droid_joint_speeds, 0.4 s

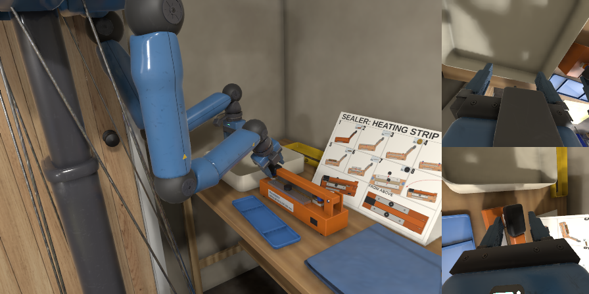R joints -16 -7 110 6 -65 104, 502 -67 892, 56 27 -78, 82 -5 57, 54. L joints -12 10 103 0 -113 12, 479 134 913, 0 0 -100, 0 -100 0, 94. Torso joints 733. Base. Camera -166 -844 1347, 48 81 -34, 84 -53 -8

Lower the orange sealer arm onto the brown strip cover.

[0.02, -0.09, 0.25, 0.01, -0.17, 0.00, 0.42, 0.00, 0.00, -0.01, 0.00, 0.00, 0.00, 0.00, 0.000, 0.000, 0.000, 0.000]
